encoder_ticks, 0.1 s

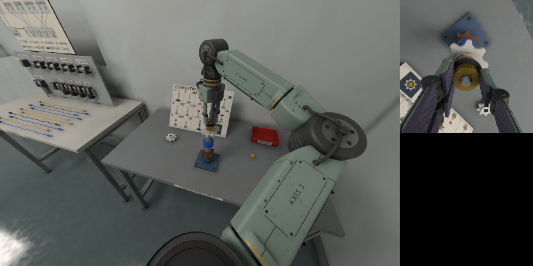R joints 60 109 -71 93 -69 107 8, 707 -82 285, 0 0 -100, -52 85 0, 30. Torso joints 606. Base. Camera 240 -6 605, 76 -5 -64, -7 -100 0
2726,3286,1244,3103,1262,3271,2141,30,606,0,0,2048

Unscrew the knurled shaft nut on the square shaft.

2728,3287,1245,3106,1259,3266,1816,20,606,0,0,2048
